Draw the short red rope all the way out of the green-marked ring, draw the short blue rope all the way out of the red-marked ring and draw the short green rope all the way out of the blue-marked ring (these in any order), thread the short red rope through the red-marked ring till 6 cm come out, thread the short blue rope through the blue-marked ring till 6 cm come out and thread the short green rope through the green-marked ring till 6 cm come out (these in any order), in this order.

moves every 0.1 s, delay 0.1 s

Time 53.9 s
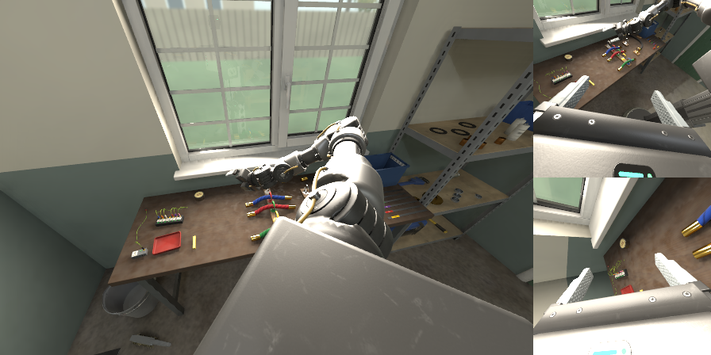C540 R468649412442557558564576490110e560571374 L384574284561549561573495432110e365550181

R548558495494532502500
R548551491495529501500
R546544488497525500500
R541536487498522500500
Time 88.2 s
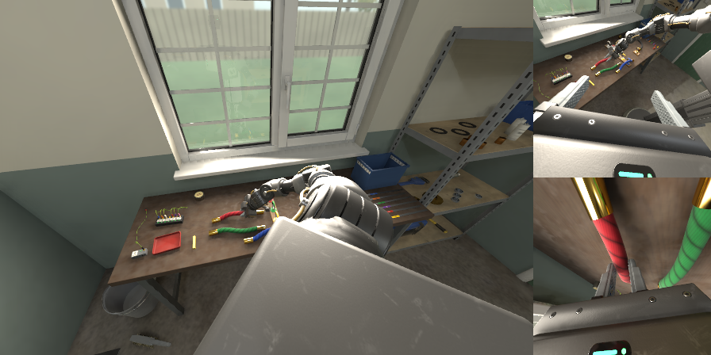C540 R466695409451583528508536407023e546603367 L384574284562549561573495432110e365550181

R486461519514499494500
R486468526515499492500
R490482532515500488500
R496494535513501486500
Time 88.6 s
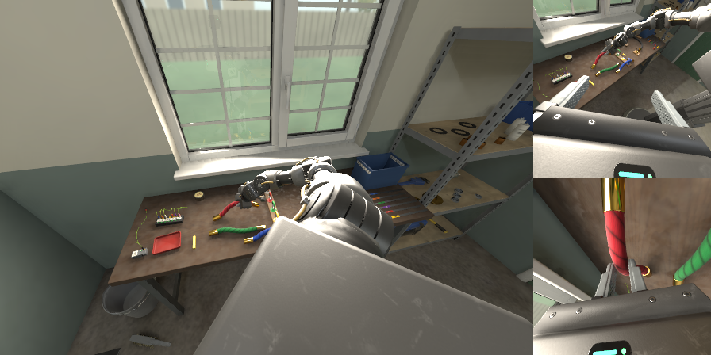C540 R461681419460580544514553416023e543597371 L384574284561549561573495432110e365550181

R506507534511501484500
R515513531509502483500
R521516522506502484500
R522515516503502486500
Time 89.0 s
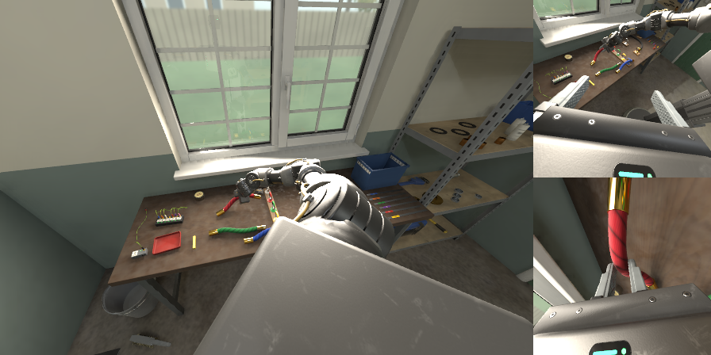C540 R465685430478581554524558422023e534600371 L384574284561549561573495432110e365550181

R520512510502502490500
R514508505501502494500
R508503502
R504501500500500498500
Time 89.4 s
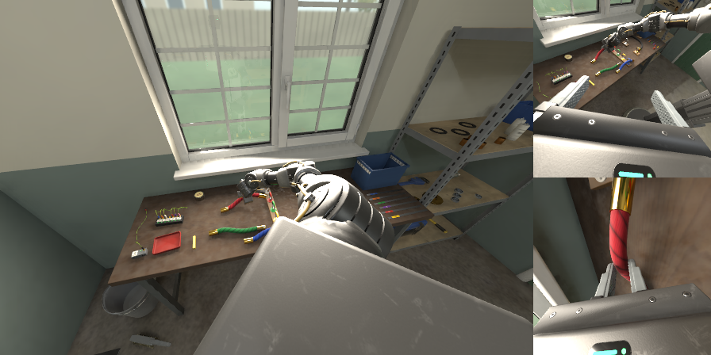C540 R471689433487582555528556422023e531601370 L384574284561549561573495432110e365550181

hold
R500499500
hold
hold
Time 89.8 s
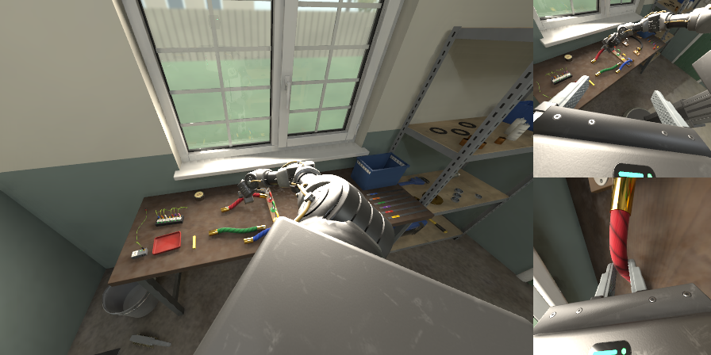C540 R471689433488583555529556422023e531601370 L384574284561549561573495432110e365550181

hold
hold
hold
hold
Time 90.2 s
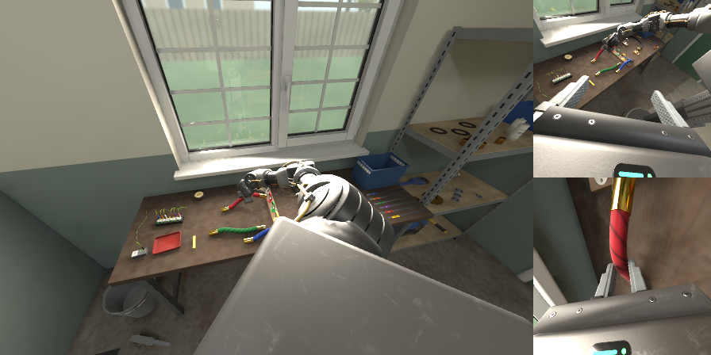C540 R471689433488583555529556422023e531601371 L384574284561549561573495432110e365550181

hold
hold
hold
hold
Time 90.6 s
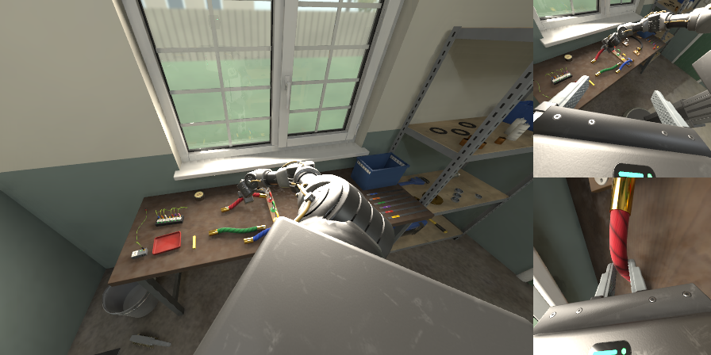C540 R471689433488583555529556422023e531601371 L384574284561549561573495432110e365550181

hold
R503499499501500499500
R506498498501500498500
R511498498501500497500
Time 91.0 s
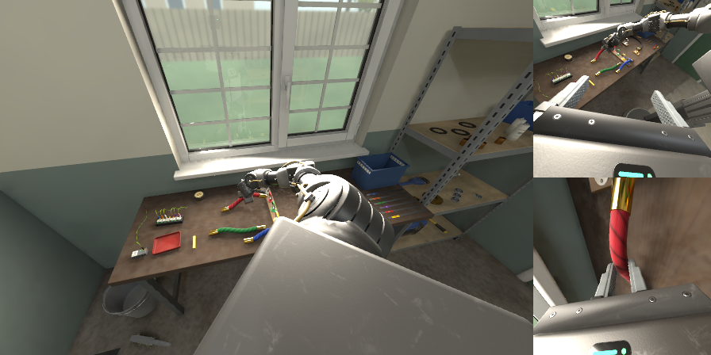C540 R471689433488582555529556422023e531601371 L384574284561549561573495432110e365550181

R515499498500500497500
R519502500
R521504502500500498500
R522506503
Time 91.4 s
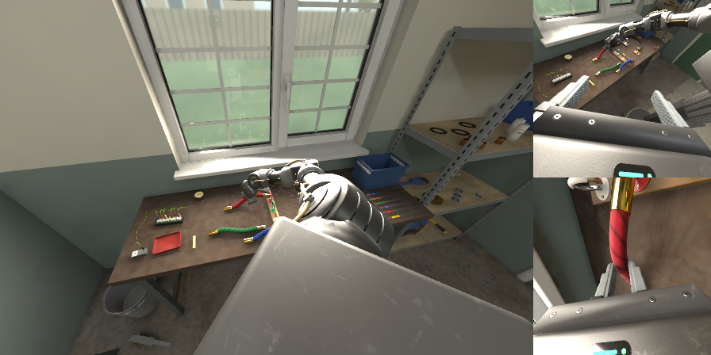C540 R478690432491583555531555422023e536599371 L384574284562549561573495432110e365550181

R523508504
R523509504
R526509505
R527508505
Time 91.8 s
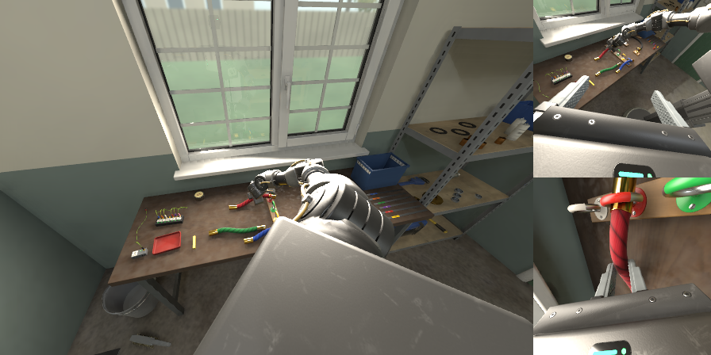C540 R487693434491583555531555423023e540599370 L384574284562549561573495432110e365550181

R528507505
R527506504
R526505504
R520503503
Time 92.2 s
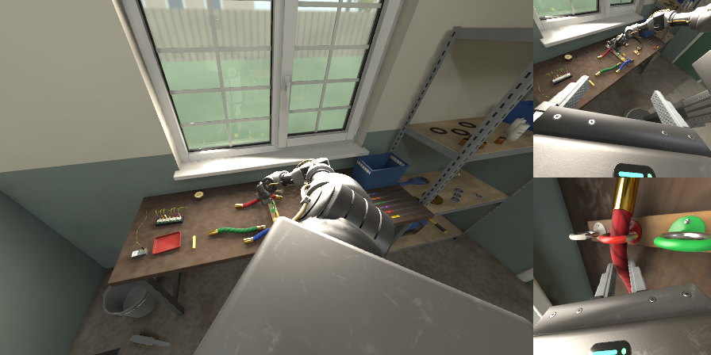C540 R496696435491583555531555423023e544598370 L384574284561549561573495432110e365550181

R513502502
R507500501
hold
hold
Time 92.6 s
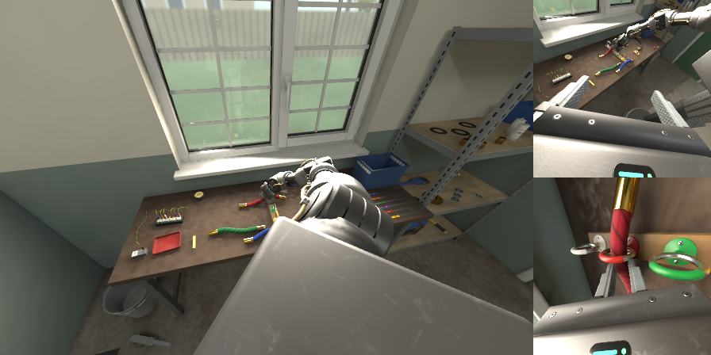C540 R501696436491583555531555423023e547597370 L384574284561549561573495432110e365550181

hold
hold
R500500500500500500521
hold
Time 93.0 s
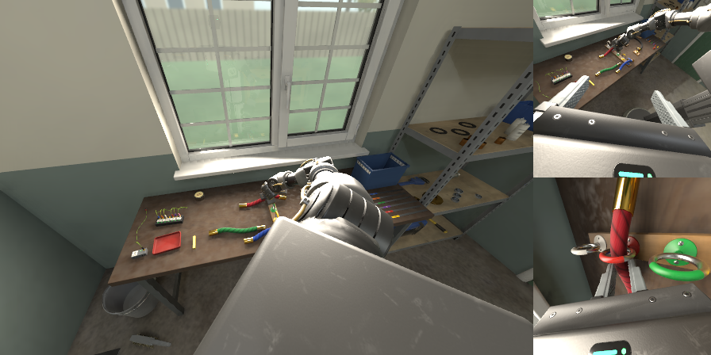C540 R501696436491583555531555423023e547597370 L384574284561549561573495432110e365550181

hold
hold
hold
hold
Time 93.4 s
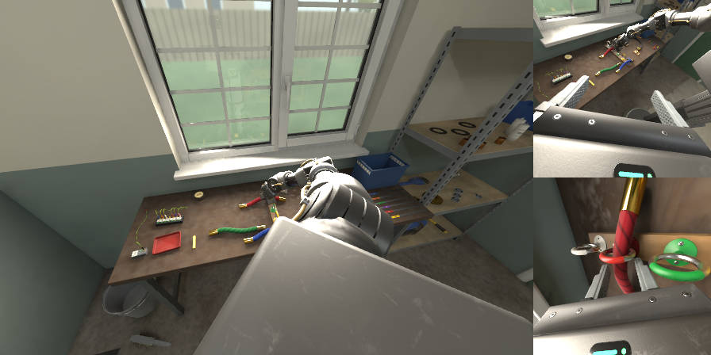C540 R501696436491583555531555423044e547597370 L384574284561549561573495432110e365550181

R500496498500500500506
R500491495499500501500
R501484490497501502500
R500479485495501503500
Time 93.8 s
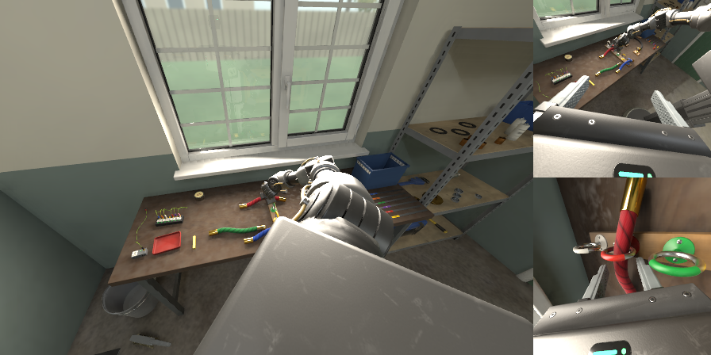C540 R501695435491583555531555422050e548596370 L384574284562549561573495432110e365550181

R497476480492501505500
R493478474490501507500
R487483469487501509500
R483489466485502510497
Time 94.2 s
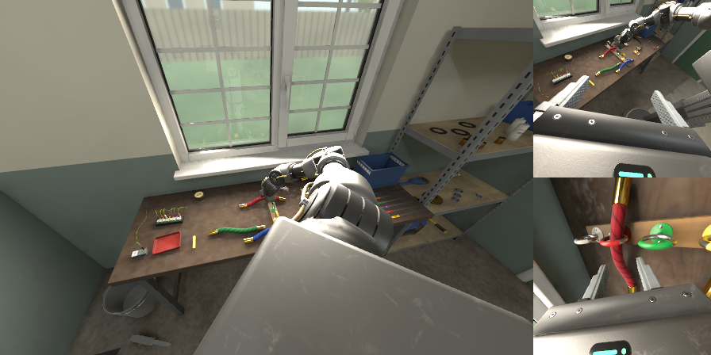C540 R499686427485587547525549417050e554588372 L384574284562549561573495432110e365550181

R479495464483502511500
R478499464483502511500e500494502
R477502463482501511500
R477503463482501511500
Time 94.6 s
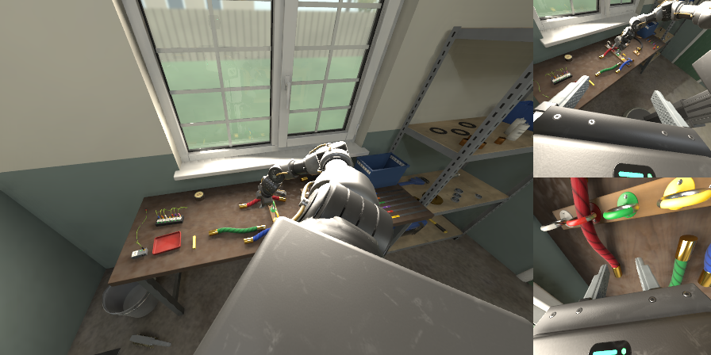C540 R491684414473592529517534407047e556584372 L384574284562549561573495432110e365550181

R478505463483502511500
R478507463483502512500
R478509463483502512500
R478510465483502511500
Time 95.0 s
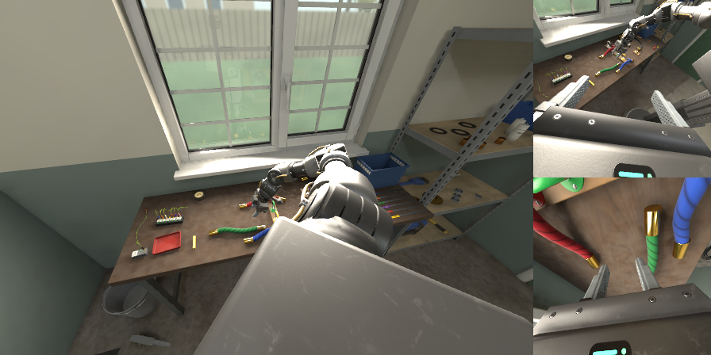C540 R481687399458590507511512401047e555587372 L384574284561549561573495432110e365550181

R481510468485502510500
R484509474487501508500
R489507481491501506500
R492504488494501504500
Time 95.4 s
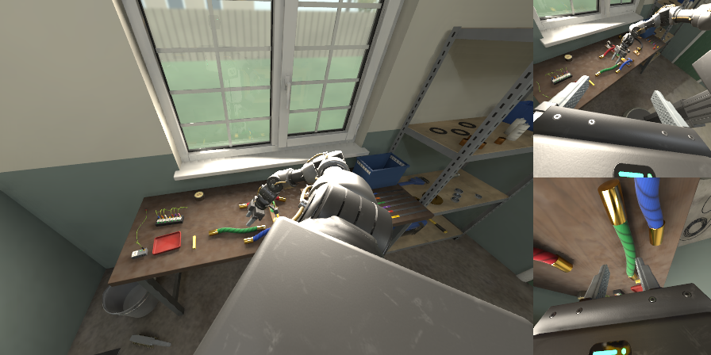C540 R474690388448585492508496400047e554592370 L384574284561549561573495432110e365550181

R497502493
hold
hold
R500500501
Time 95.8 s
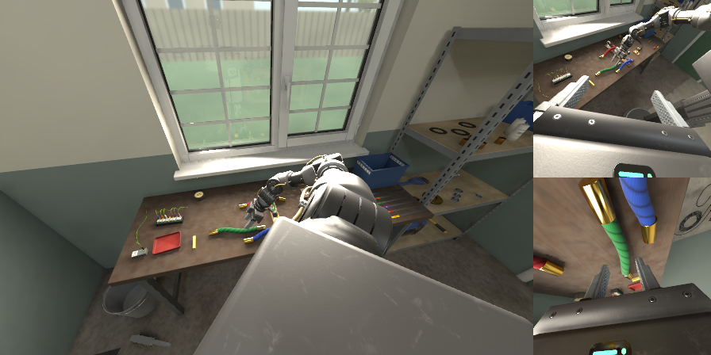C540 R473691387446584491508494400047e554593369 L384574284561549561573495432110e365550181

hold
hold
R498503499500498500503
R496507497
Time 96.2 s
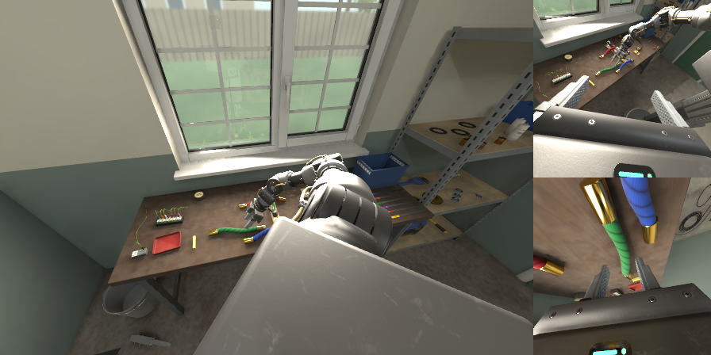C540 R473691387446584491508494401047e554594369 L384574284561549561573495432110e365550181

R493512496500497500500
R492517496500496500500
R490522495500495500500
R489524495500496500500
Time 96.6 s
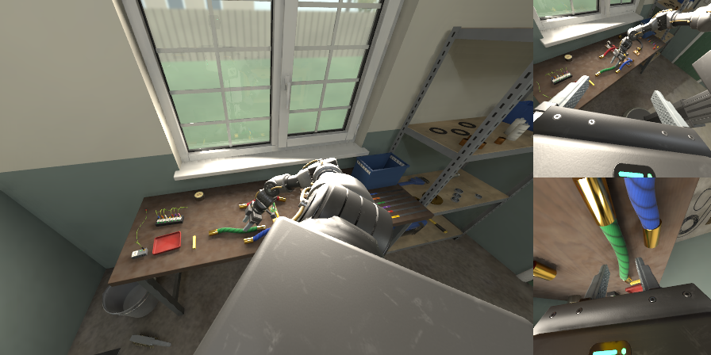C540 R470697385447584488513494401050e549599368 L384574284561549561573495432110e365550181

R490523496
R492518498
R496513498
R497508499
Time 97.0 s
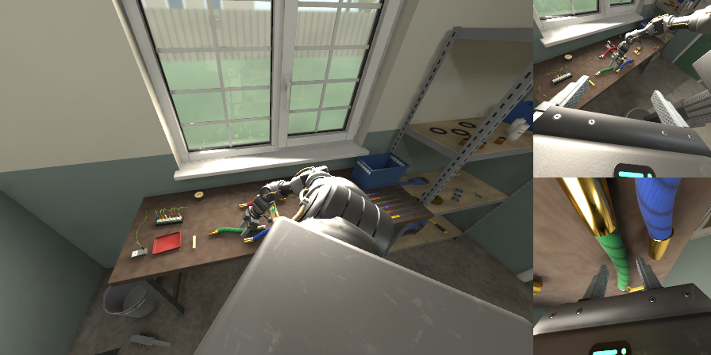C540 R467705384447584487515494401050e543605366 L384574284561549561573495432110e365550181

hold
hold
hold
R500500500500500500460
R500500500500500500460
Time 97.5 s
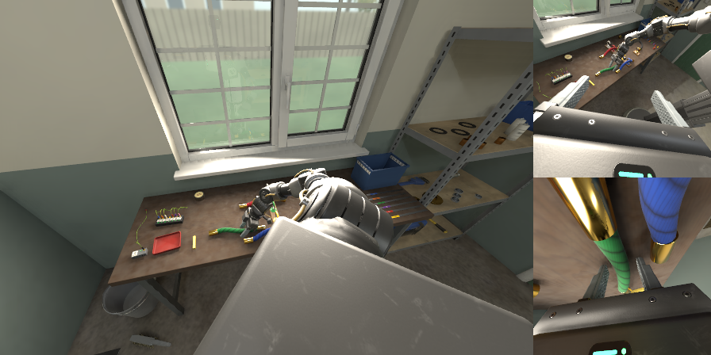C540 R467706384447584487515494401050e542606366 L384574284561549561573495432110e365550181

R500500500500500500460
R500500499500500500462
hold
hold
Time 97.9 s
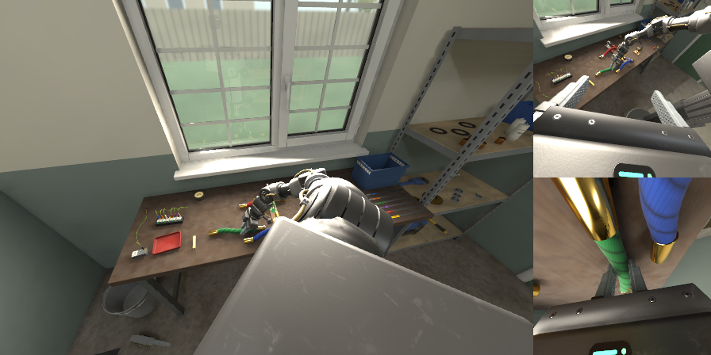C540 R467706384447584487515494401023e542606366 L384574284561549561573495432110e365550181

hold
hold
R499496500502500500500
R498490501504501500500
R497482502507502500500
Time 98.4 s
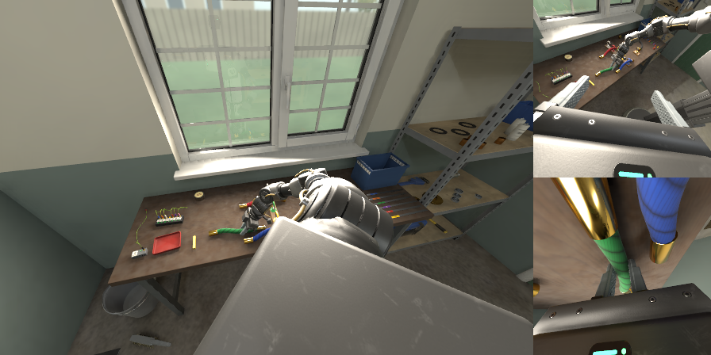C540 R467704384447584489515496401023e544605366 L384574284561549561573495432110e365550181

R496475503509502500500
R495467504513502499500
R492461507516503499500
R491462511518503498500
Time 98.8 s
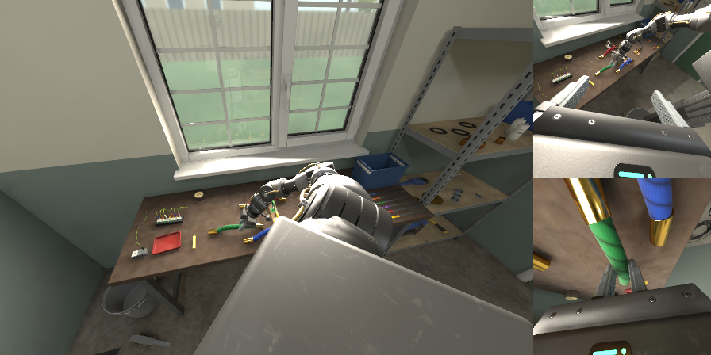C540 R465693386448586504511511401023e550598368 L384574284562549561573495432110e365550181

R491466516519503497500
R491474523519502495500
R492482528518501493500
R494492532518500491500
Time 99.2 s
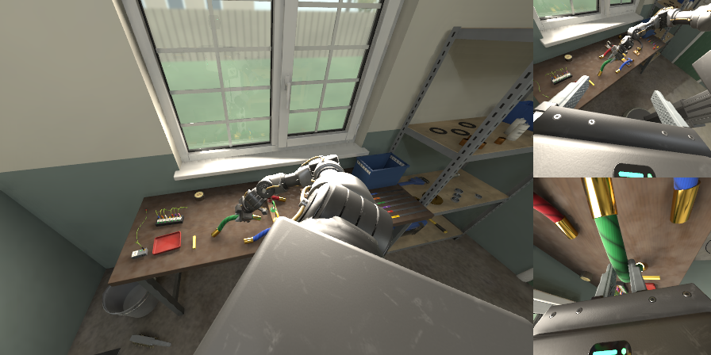C540 R462683394454585526510534407023e550595370 L384574284561549561573495432110e365550181

R497499534517500489500
R503505534515500488500
R510510531513499486500
R517514527510499485500
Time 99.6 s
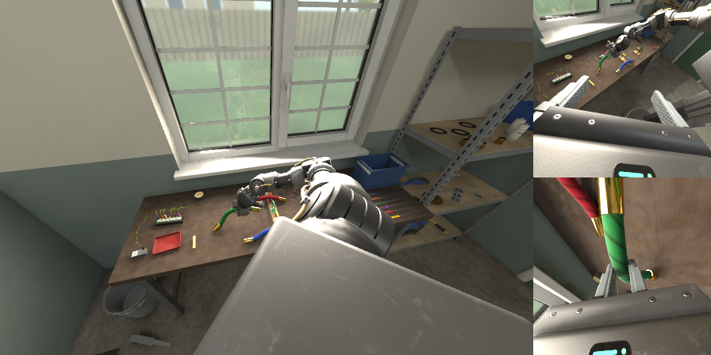C540 R462684405466585541516548414023e545597370 L384574284561549561573495432110e365550181

R521516522507499485500
R523515517505499486500
R522514512503499488500
R518510507501500491500
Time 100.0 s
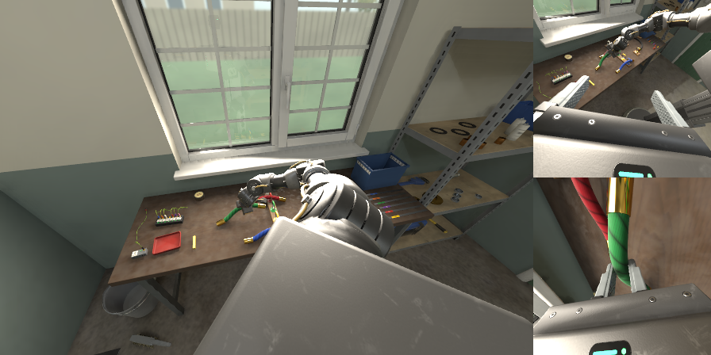C540 R470690413481586547527551418023e540600370 L384574284561549561573495432110e365550181

R512506504500500494500
R506502501e496498502
R503501500500500498500
hold
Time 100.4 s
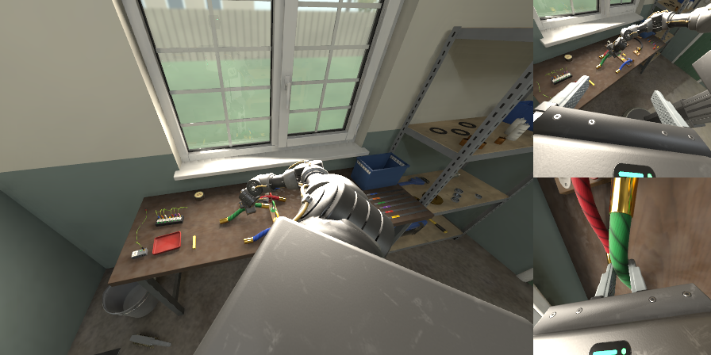C540 R474692414487587548531549419023e538600370 L384574284561549561573495432110e365550181

R500499500
hold
hold
hold
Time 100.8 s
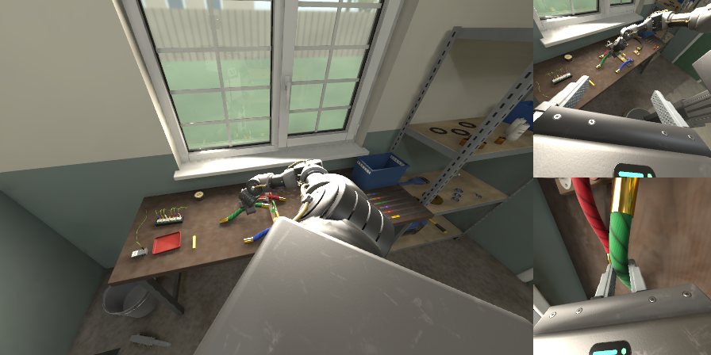C540 R474692415488587547531549419023e538600370 L384574284561549561573495432110e365550181

hold
hold
hold
hold
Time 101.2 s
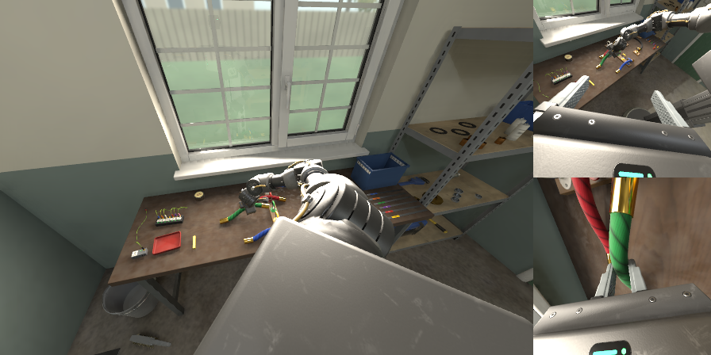C540 R474692415488587547531549419023e538600370 L384574284561549561573495432110e365550181

hold
hold
R502499500
R505499501
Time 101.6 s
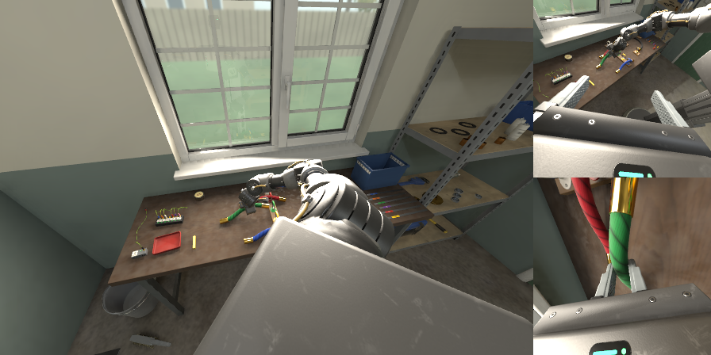C540 R474692415488587547531549419023e538600370 L384574284561549561573495432110e365550181

R510499502
R515500503
R519501504
R521504504
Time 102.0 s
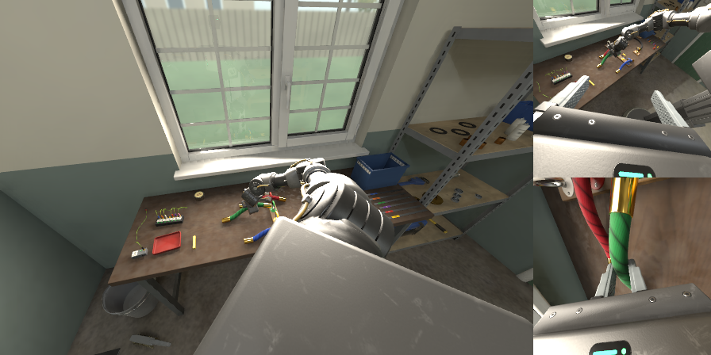C540 R478692415488587547531549419023e540598371 L384574284562549561573495432110e365550181

R522505504
R523507503
R524507503
R526508504
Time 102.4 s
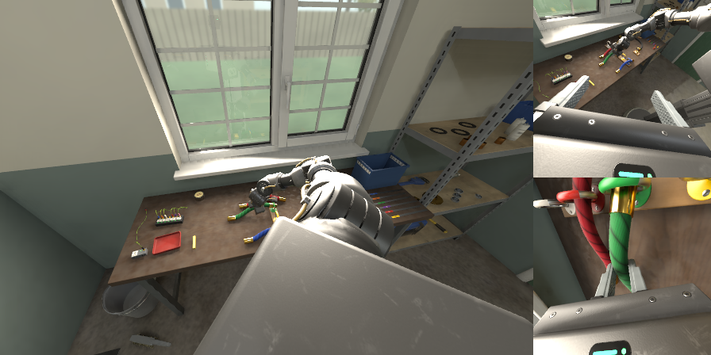C540 R486695417487587547531549418023e545596370 L384574284561549561573495432110e365550181

R528507505
R529507504
R528505504
R525504502
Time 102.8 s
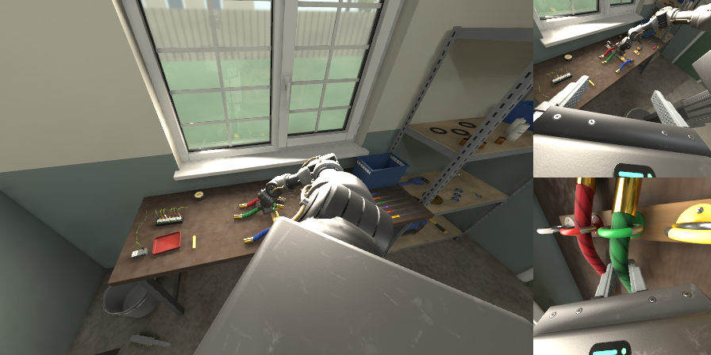C540 R498698418487587547531549419023e552594370 L384574284561549561573495432110e365550181

R520503502
R514501501
hold
hold
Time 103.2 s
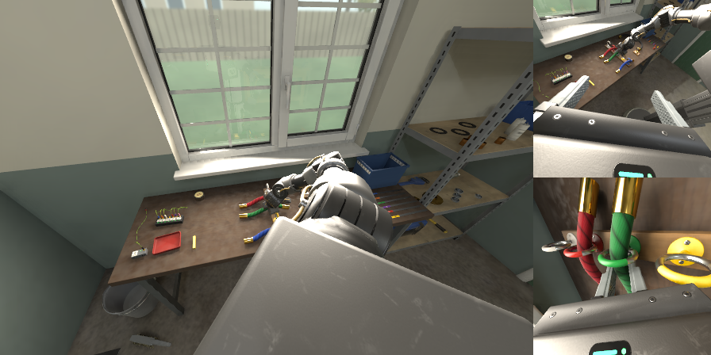C540 R503699419487587548531549419023e555592370 L384574284561549561573495432110e365550181

hold
hold
hold
R500500500500500500521
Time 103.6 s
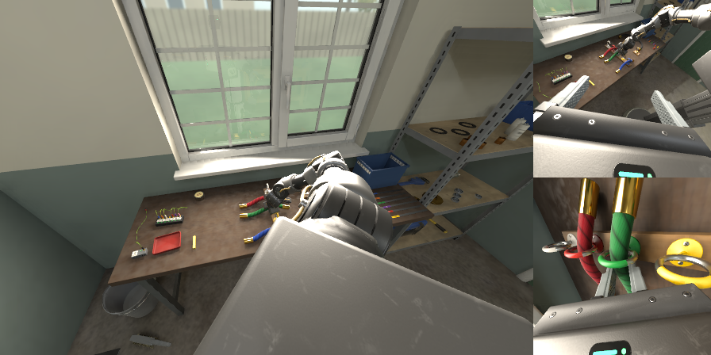C540 R503699419488587547531549419023e555592370 L384574284561549561573495432110e365550181

hold
hold
hold
R501499499500500500506
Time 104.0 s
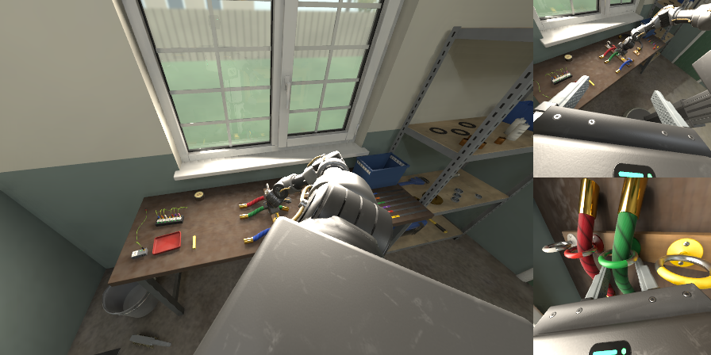C540 R503699419487587547531549419044e555592370 L384574284561549561573495432110e365550181

R501495498
R502489495
R502478492
R503467489500500500530
